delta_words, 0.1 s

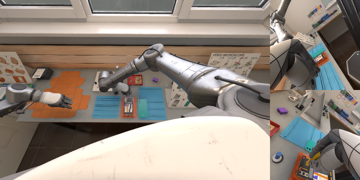R -70 713 381, 6 100 -2, 99 -7 -14, 4, tips 17 41 133, 25 61 134, 7 62 134, -11 36 73. L -407 594 217, 30 95 0, -95 30 0, 0, tips 23 -48 87, 19 -50 134, 6 -47 80, -11 -44 71. Base. Head -18 60. Camera 834, 0 87 50, 100 0 0

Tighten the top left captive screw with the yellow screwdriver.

R right 1 down 3 tipaway 0 close 4t504519492i499491497m499490496r500500500 L right 0t500500500i499499500m500500500r500500500 B500500500 E501500
